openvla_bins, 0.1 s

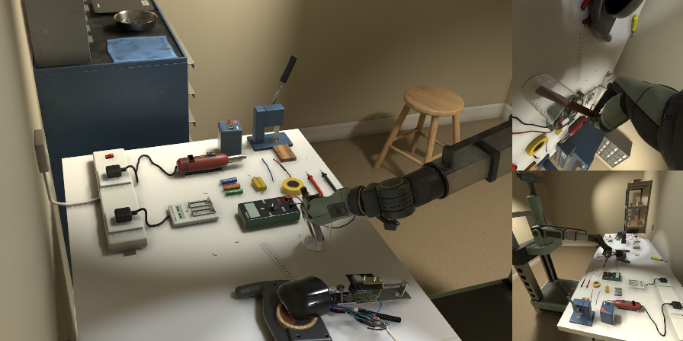R 126 76 1355, -37 -23 90, -85 47 -23, 3, tips 16 34 124, 16 60 125, 6 45 62, -10 43 56. Camera 941, 5 -83 -55

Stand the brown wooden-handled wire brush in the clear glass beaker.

128 128 128 128 128 128 11 128 128 128 128 129 128 128 128 128 128 128 128
